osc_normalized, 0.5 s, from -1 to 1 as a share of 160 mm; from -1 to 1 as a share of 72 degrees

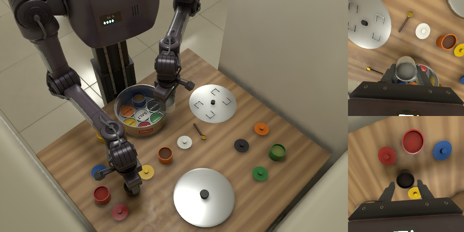R 446 -159 930, -1 0 -100, -100 -4 1, 61. L 245 91 990, 0 0 -100, 52 -85 0, 55. Base. Camera 907 -237 2016, -48 26 -84, 47 88 0

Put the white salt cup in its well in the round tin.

[0.002, 0.001, -0.003, 0.000, 0.000, 0.000, -0.11, -0.391, -0.466, 0.002, 0.004, -0.002, -0.015, 0.18, 0.000, 0.000, 0.000]
